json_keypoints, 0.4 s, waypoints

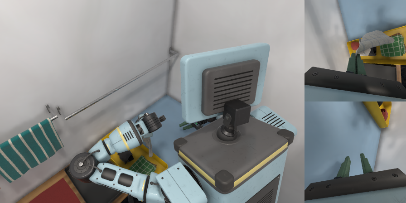R 444 -157 84, 45 59 -67, 42 53 74, 30. L 429 173 298, 56 -3 -83, -80 25 -55, 2. Base. Camera -122 456 1099, 60 -39 -70, -52 -85 2
{"right": {"points": [389.5, -227.7, 164.8, 433.1, -170.4, 65.6, 454.1, -144.1, 102.6]}, "left": {"points": [361.9, 175.9, 397.9, 420.2, 175.4, 292.4, 437.9, 169.8, 304.5]}, "base": [0.0, 0.0, 0.000]}

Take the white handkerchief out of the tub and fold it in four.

{"right": {"points": [389.7, -227.8, 164.6, 433.2, -170.5, 65.4, 454.2, -144.2, 102.4]}, "left": {"points": [361.7, 176.1, 398.1, 419.3, 175.7, 292.1, 438.1, 169.7, 305.0]}, "base": [0.1, 0.1, 0.000]}
